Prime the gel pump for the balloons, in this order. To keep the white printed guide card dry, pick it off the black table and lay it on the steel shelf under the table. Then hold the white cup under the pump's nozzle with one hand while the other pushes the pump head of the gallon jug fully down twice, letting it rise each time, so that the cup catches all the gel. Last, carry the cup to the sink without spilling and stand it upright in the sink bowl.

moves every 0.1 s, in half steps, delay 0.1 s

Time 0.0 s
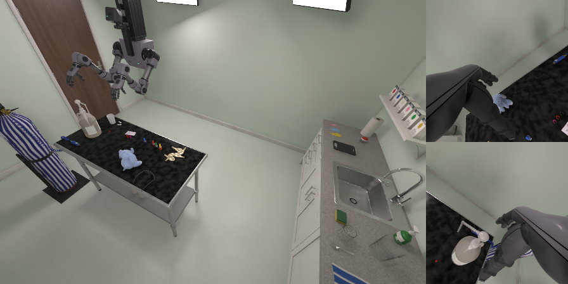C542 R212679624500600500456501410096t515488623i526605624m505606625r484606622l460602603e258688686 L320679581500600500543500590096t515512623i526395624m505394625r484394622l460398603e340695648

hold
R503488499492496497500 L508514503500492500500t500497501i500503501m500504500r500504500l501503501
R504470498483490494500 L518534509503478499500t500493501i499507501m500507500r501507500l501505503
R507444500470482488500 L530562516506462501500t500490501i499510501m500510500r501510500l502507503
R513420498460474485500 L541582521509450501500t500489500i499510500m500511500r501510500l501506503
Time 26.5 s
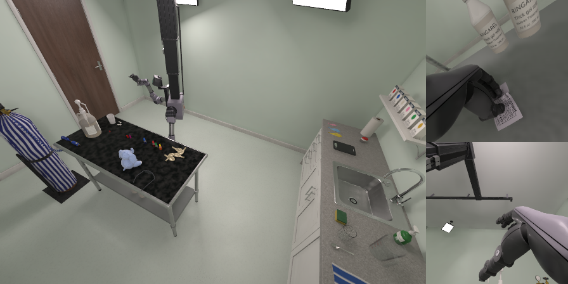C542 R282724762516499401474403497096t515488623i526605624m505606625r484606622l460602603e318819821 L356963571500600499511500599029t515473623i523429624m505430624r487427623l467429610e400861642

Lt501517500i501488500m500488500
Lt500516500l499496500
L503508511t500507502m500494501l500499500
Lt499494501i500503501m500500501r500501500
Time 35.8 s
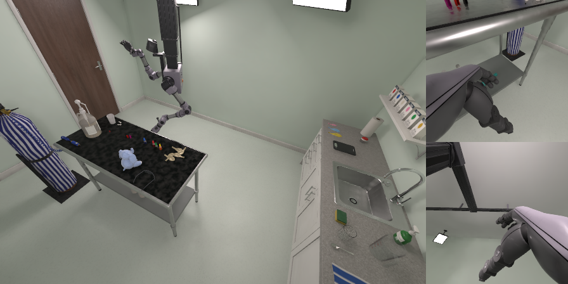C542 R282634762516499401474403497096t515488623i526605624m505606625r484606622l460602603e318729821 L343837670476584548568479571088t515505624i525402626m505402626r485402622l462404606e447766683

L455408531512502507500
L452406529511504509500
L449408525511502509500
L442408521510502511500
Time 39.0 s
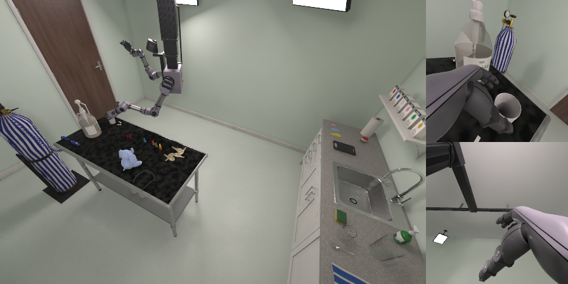C542 R282633762516499401474403497096t515488623i526605624m505606625r484606622l460602603e317729821 L236780655448567553572500570088t515505624i525402626m505402626r485402622l462404606e356769667

L480548518
L476550523
L476546523
L481538519
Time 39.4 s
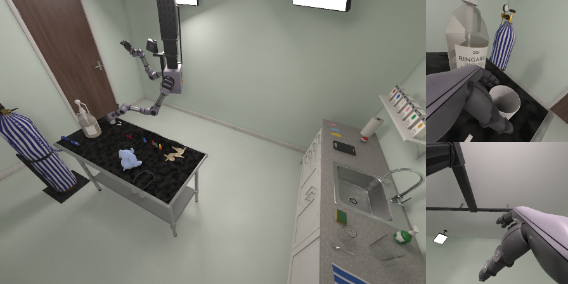C542 R282633762516499401474403497096t515488623i526605624m505606625r484606622l460602603e318729821 L232790659448567553572500570088t515505624i525402626m505402626r485402622l462404606e353768671

L486530515
hold
L498506503
L500500500
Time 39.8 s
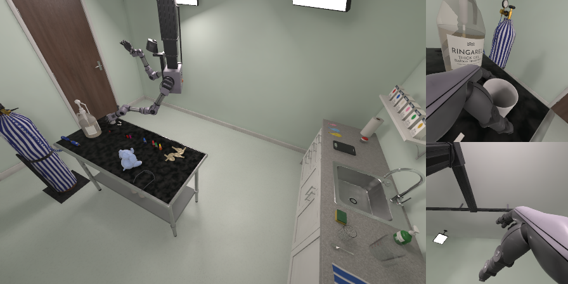C542 R282633762516499401474403497096t515488623i526605624m505606625r484606622l460602603e318729821 L230794661448567553572501570088t515505624i525402626m505402626r485402622l462404606e352768673

hold
Lt500498500i500501500m500501500r500502500l500501501
Lt500494500i500505500m500504500r500505500l501504502
Lr501506500l501503501
Lt500495500i500504500m500504500r501506500
Lt500495500i500504500m500505500r501506500l500502501
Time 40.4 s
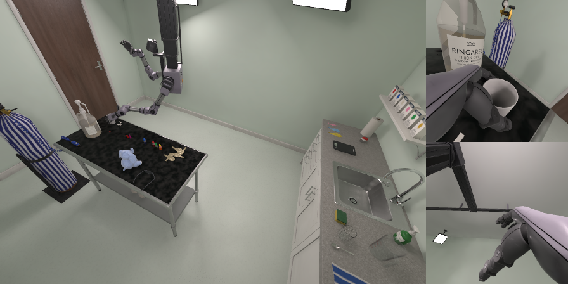C542 R282633762516499401474403497096t515488623i526605624m505606625r484606622l460602603e317729821 L230794661448567553572500570078t515499624i525407626m505406626r485408621l462408608e352768673

Lt500495500i500504500r500505500l501504502
Lt500495500i500504500m500505500r500505500l502508502
Lt500495500i500504500m500505500r500505500l501506501
Lt500495500i500504500m500505500r500505500
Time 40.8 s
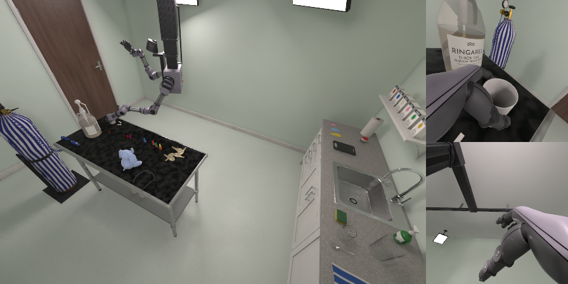C542 R282633762516499401474403497096t515488623i526605624m505606625r484606622l460602603e317729821 L230794661448567553572500570068t515494624i524411626m505411626r486413621l464414610e352768673

Lt500495500i500504500m500505500r500505500l501503500
Lt500501500i500504500m500500499r500505500l501505500
Lt500492500m500502499r500501500l501503500
Lt501482499i500507500m500504499r500501500
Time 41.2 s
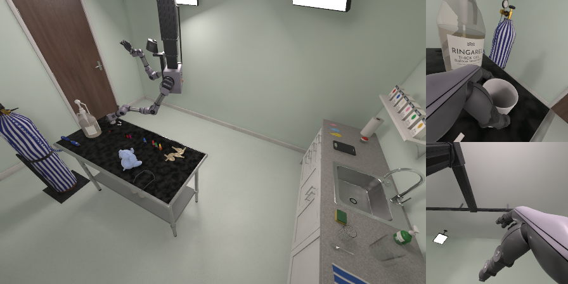C542 R282633762516499401474403497096t515488623i526605624m505606625r484606622l460602603e317729821 L230794661448567553572501570064t515493624i524415626m505413625r486419622l465419609e352768673

Lt502473497i499510500m500506500r500502500l500499500
L500498500t502476497
L500488500t501476497i499513499m500509499l500501500
L500474500r500504500
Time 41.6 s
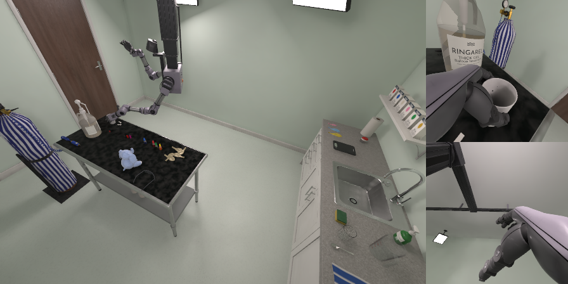C542 R282633762516499401474403497096t515488623i526605624m505606625r484606622l460602603e317729821 L230793661448567553572500570061t515490624i524414626m505413625r486417622l465418609e352768673

L502456508500504500500
L503446521500512500500
L510446549500526500500
L517448572500538500500
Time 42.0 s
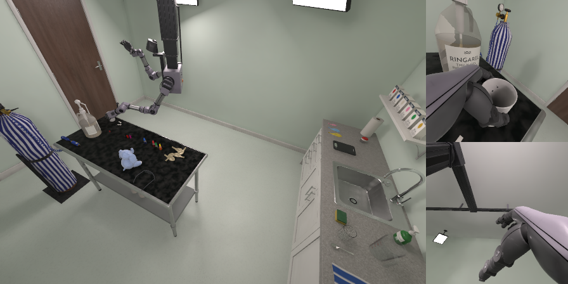C542 R282633762516499401474403497096t515488623i526605624m505606625r484606622l460602603e317729821 L231783666452567557577501563061t514490624i524415625m505414625r486418622l465419609e352767673

L522454586501546498500
L522456589501548498500
L524454590500550500500
L525454588500550500500
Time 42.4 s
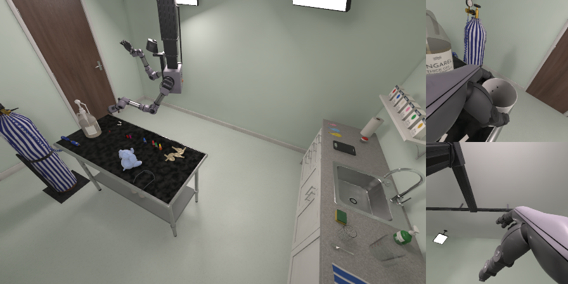C542 R282633762516499401474403497096t515488623i526605624m505606625r484606622l460602603e317729821 L237774684474567569593500536061t514490624i524415625m505414625r486418622l465419609e349766676

L522462575500542500500
L516472554500532500500
L510482530502520501500
hold
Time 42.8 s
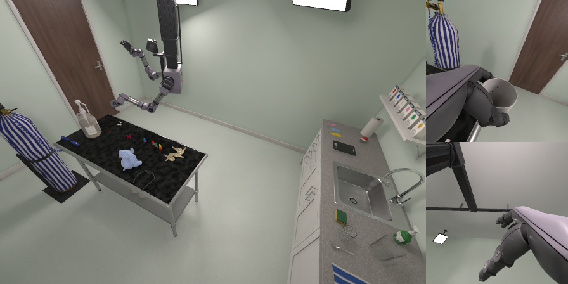C542 R282633762516499401474403497096t515488623i526605624m505606625r484606622l460602603e317729821 L241768696490567573599501513061t514490624i524415625m505414625r486418622l465419609e346764678

hold
hold
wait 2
L497500501
hold
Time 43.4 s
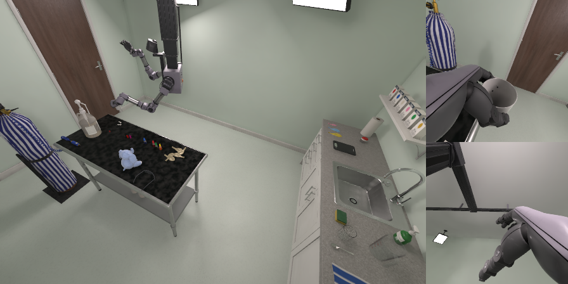C542 R282633762516499401474403497096t515488623i526605624m505606625r484606622l460602603e317729821 L241768696491567574599501512061t514490624i524415625m505414625r486418622l465419609e346764678

Lt503476497
hold
hold
B502503504
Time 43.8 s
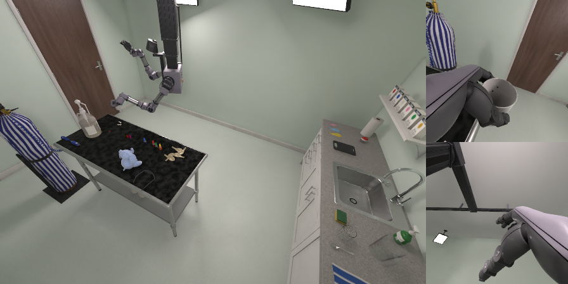C542 R282633762516499401474403497096t515488623i526605624m505606625r484606622l460602603e317729821 L241768696490567574599501512061t515490624i524415625m505414625r486418622l465419609e346764678

B507511515
B513523530
L498498492498500499500 B519536546
L498498492 B524546559
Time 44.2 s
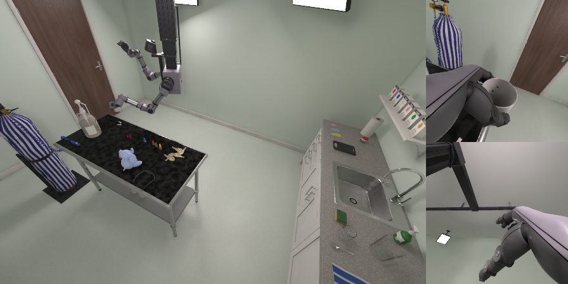C542 R276633745523499403475403495096t515488623i526605624m505606625r484606622l460602603e307729805 L240768676485567573598500520061t516490624i524415625m505414625r486418622l465419609e346764665

R499500497 B528553568
B530557573
B530559575
B528556571
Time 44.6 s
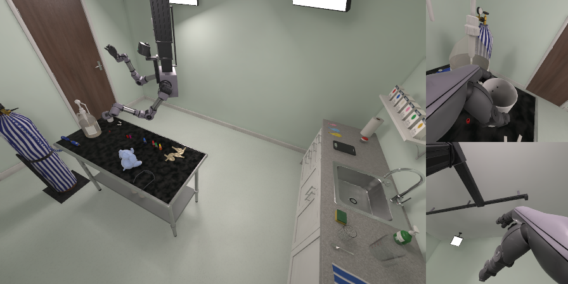C542 R267633695542499409476403490096t515488623i526605624m505606625r484606622l460602603e286729761 L246768620471567568592500539061t516490624i524415625m505414625r486418622l465419609e352763632

Lt501476496 B525550564
B521540552
B515528537
B509515521
